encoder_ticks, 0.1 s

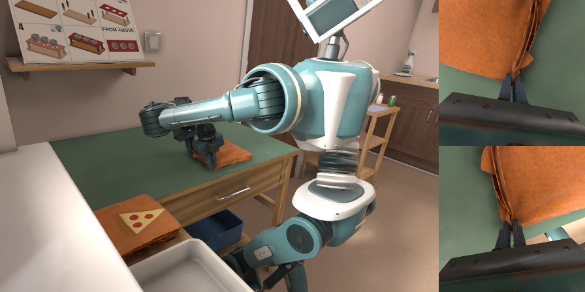R joints 72 -23 -96 65 74 -99 91, 333 156 19, 0 -25 -97, -2 -97 25, 8. L joints 67 40 -81 92 82 -75 -133, 484 148 19, -1 -24 -97, 2 97 -24, 6. Torso joints 351. Base. Camera -417 781 516, 69 -60 -39, -63 -77 7
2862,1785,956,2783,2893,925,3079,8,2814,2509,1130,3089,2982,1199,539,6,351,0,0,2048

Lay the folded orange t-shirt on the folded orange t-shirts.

2859,1785,955,2778,2892,931,3075,5,2813,2506,1127,3085,2980,1198,538,4,350,0,0,2048
